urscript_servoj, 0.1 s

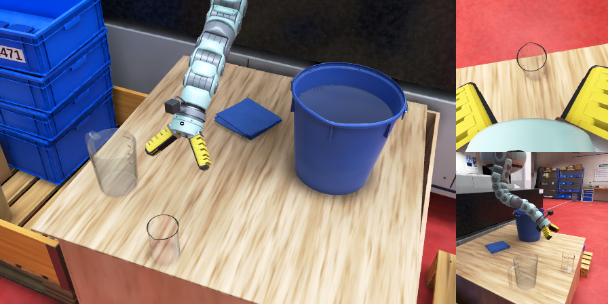R joints -52 -6 3 23 -4 -9 13, 469 232 758, 52 55 -65, 73 -68 0, 87. Torso joints 668. Camera 668 974 1444, -30 -70 -65, -93 38 2
servoj([-0.9152, -0.1064, 0.0611, 0.4098, -0.0625, -0.1550, 0.2304])
rq_move(1)
set_torso([0.668])

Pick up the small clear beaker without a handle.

servoj([-0.9140, -0.1075, 0.0617, 0.4127, -0.0593, -0.1578, 0.2283])
set_torso([0.643])
